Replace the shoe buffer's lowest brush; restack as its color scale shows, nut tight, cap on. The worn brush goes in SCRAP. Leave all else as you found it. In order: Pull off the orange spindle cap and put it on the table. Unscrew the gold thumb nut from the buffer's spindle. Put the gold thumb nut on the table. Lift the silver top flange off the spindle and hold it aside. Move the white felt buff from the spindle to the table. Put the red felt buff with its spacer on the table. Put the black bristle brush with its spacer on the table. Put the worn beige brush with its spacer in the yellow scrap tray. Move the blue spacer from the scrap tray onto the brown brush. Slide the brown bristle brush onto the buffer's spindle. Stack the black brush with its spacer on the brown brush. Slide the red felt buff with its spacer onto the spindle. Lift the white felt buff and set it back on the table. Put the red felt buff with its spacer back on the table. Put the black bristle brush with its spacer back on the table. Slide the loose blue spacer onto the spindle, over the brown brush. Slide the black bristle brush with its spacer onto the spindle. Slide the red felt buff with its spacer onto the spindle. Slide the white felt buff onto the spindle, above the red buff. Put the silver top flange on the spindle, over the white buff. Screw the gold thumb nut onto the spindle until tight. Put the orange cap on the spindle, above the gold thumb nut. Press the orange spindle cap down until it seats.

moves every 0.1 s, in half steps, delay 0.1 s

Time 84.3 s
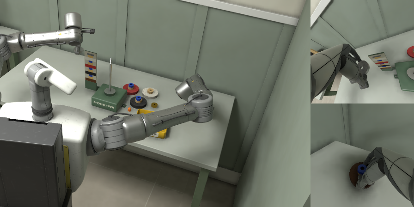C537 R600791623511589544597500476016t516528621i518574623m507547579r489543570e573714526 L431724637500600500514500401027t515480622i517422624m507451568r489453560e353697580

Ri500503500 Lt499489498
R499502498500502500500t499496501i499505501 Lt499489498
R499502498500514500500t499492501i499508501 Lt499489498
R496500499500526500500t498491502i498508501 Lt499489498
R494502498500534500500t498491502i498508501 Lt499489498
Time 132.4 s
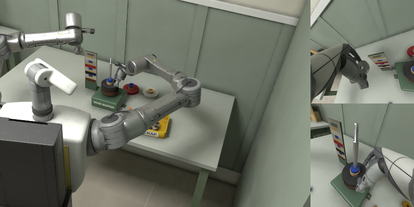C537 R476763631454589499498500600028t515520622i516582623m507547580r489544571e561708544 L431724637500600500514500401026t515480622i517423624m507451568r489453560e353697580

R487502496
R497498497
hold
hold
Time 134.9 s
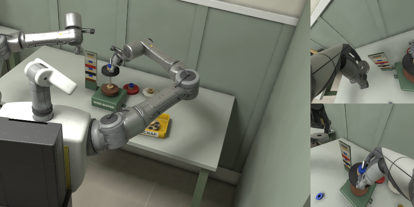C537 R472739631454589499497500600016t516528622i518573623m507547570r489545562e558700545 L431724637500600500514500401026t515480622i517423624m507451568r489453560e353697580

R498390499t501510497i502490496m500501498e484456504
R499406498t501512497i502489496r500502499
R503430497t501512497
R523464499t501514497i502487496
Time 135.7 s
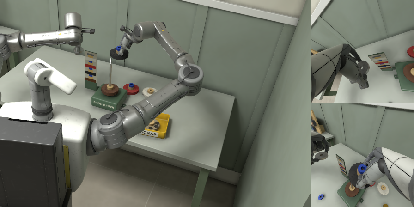C537 R485717632454589499498500600015t516529622i518573623m507548568r489547560e560691540 L431724638500600500514500401026t515480622i517423624m507451568r489453560e353697580

R567574499500514500500t501513496
R547590497500518500500t501513497e522522475
R534600498498522499500t501513497
R528604496500524500500t501513497
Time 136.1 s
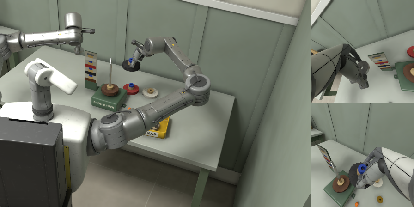C537 R499735632454589504510500600015t516529622i518573623m507548568r489547560e567697532 L431724637500600500514500401026t515480622i517423624m507451568r489453560e353697580

R528604496500522500500t501513496
R528604496501522498500t501513496
R528604496501524498500t501513496
R526602497500524500500t501513496
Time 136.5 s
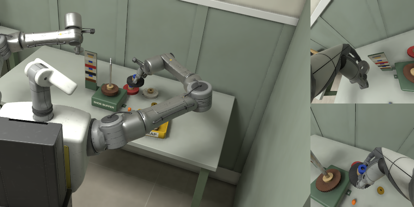C537 R506759632455589512527500596015t516529622i518573623m507548568r489547560e570702529 L431724637500600500514500401026t515480622i517423624m507451568r489453560e353697580

R526602497500522500500t501513497
R520600496501516498500t501513497
R511592497501510498500t501513497e493540517
R505570497t501513496e490532520
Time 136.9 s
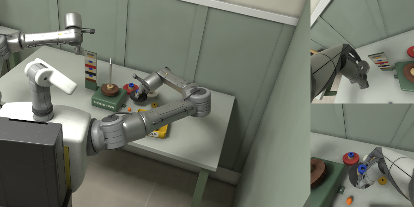C537 R511782632457589518540500592015t516529622i518573623m507548568r489547560e571710530 L431724637500600500514500401026t515480622i517423624m507451568r489453560e353697580

R499546498t501513496
R499520498t501513496
R499502498500502500500t501513496
Rt501513496
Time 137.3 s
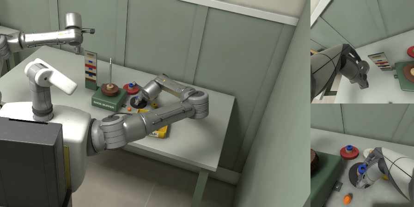C537 R512791632458589519541500591015t516529622i518573623m507548568r489547560e570715532 L431724637500600500514500401026t515480622i517423624m507451568r489453560e353697580

Rt501513496
Rt501510498i502490497
Rt500503499i500496499
R496500499t500499500i499500500
Ri500501500
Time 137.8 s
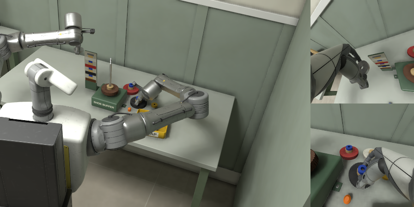C537 R512791632458589519542500591016t516528622i518573623m507548568r489547560e570715532 L431724637500600500514500401026t515480622i517423624m507451568r489453560e353697580

Ri500501500
Rt500499500i500501500
R499494498t500497500i500503500
R499476498t499493500i499507500m500499504r500499503
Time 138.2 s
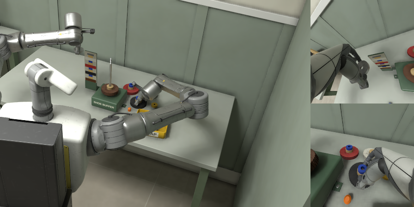C537 R512791632458589519542501591019t516527622i518575623m507548568r489547560e569715532 L431724637500600500514500401026t515480622i517423624m507451568r489453560e353697580

R495456496m500499506r500497506
R482442484501496498500i499503500m500500507r500497507
R464440466500494500500t500499500m500500507r500498507
R444452450500492500500m500500506r500499505
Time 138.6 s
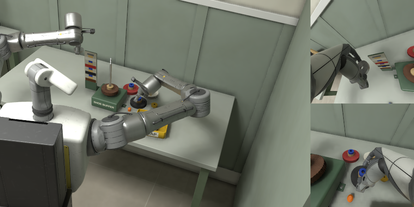C537 R509782630458589518540500592027t515520622i517581623m507548574r489544567e570711531 L431724637500600500514500401026t515480622i517423624m507451568r489453560e353697580

R427470436498488499500
R421476430498486499500m500500502r500500502
R418478432500486500500m500500501
R415482437500486500500e491492516
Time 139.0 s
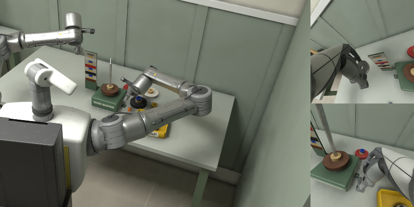C537 R494775616457589515533500595027t515521622i517581623m507547579r489543571e571707529 L431724637500600500514500401026t515480622i517423624m507451568r489453560e353697580

R409486441500484500500
R404488452498484499500
R400492464498484501500
R397498475498484501500
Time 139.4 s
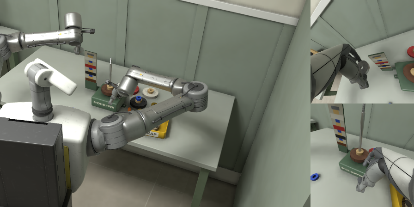C537 R474772605455589510522500598027t515521622i517581623m507547580r489543571e567707535 L431724637500600500514500401026t515480622i517423624m507451568r489453560e353697580

R396502485500484500500
R393506495500484500500e432518574
R393508501500484500500
R394508506500484500500
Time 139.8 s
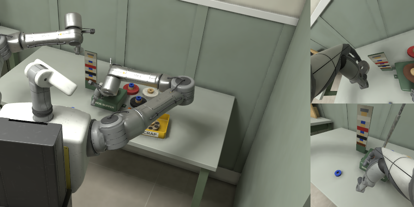C537 R451773603454589504510501600027t515521622i517581623m507547580r489543571e556711549 L431725637500600500514500401026t515480622i517423624m507451568r489453560e353697580

R396512506502486501500
R408532506502488501500
R422550508502490501500
R453554509
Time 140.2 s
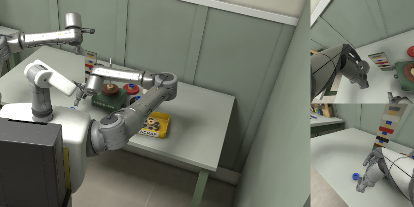C537 R430779604454589499499501600027t515521622i517581623m507547580r489543571e539716563 L431724637500600500514500401026t515480622i517423624m507451568r489453560e354697580

R480546504
R496526501499500502500
hold
hold
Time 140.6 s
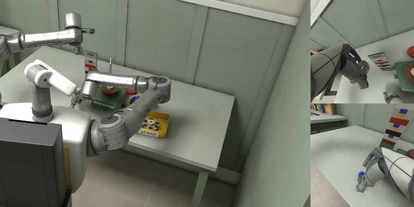C537 R425787606454589498498501600027t515521622i517581623m507547580r489543571e533724566 L431724637500600500514500401026t515480622i517423624m507451568r489453560e354697580

hold
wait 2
R502500501
hold
hold
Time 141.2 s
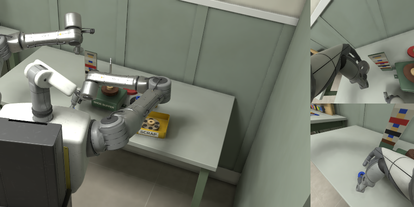C537 R425787606454589498498501600027t515521622i517581623m507547580r489543571e533724566 L431724637500600500514500401026t515480622i517423624m507451568r489453560e353697580

hold
R501514498t500503500i500497500
R501530496t501504500i501495500
R501534496t501504500
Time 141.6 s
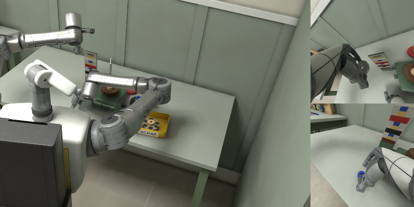C537 R426790606454589498498501600025t515522622i517579623m507547580r489543571e533725566 L431724637500600500514500401026t515480622i517423624m507451568r489453560e353697580

R501530498t501504500i501495500
R499518498t500504500i500495500
Rt500504500i500495500
Rt500504500i500495500
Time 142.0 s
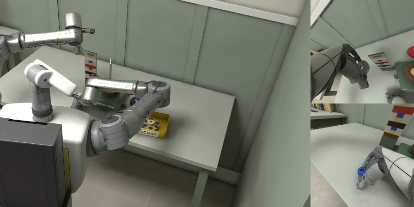C537 R426795606454589498498501600017t516527622i518573623m507547580r489543571e533729565 L431724637500600500514500401026t515480622i517423624m507451568r489453560e353697580

Rt500501500i500498500
Rt500502500i500497499r500500499
Rt500505499i501495498m500500497r500500497
Rt500508498i501493497
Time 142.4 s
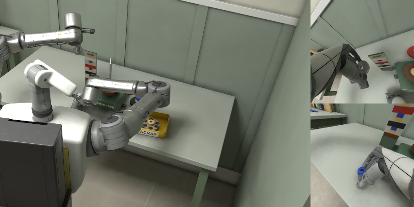C537 R426795606454589498498501600015t516528622i518571624m507547580r489543571e533729565 L431724637500600500514500401026t515480622i517423624m507451568r489453560e353697580

Rt500507498m500500496r500500497
Rt500508498i501492497m500500497r500500497
R501494498t500508498m500500497r500500497
R501478498502500499500t500508498m500500497r500500497
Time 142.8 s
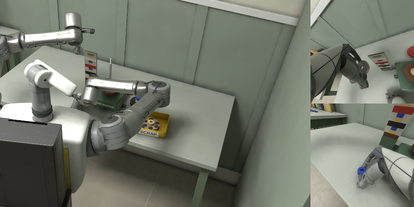C537 R426795606454589498498501600013t516529622i518570623m507547575r489543567e533729565 L431724637500600500514500401026t515480622i517423624m507451568r489453560e353697580

R501456498t500508498i501492497m500500497r500501497
R509436498t500508498m500500497r500501497
R521424500t500508498m500500497r500501497
R539428501
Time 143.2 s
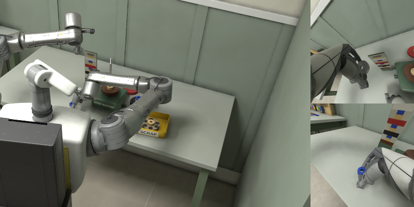C537 R427785606454589499498500600013t516529622i518570623m507547571r489544563e534724565 L431724637500600500514500401026t515480622i517423624m507451568r489453560e353697580

R554436502t500508498m500501497r500501498
R560438501
R562442502
R563442504t500508498r499501499
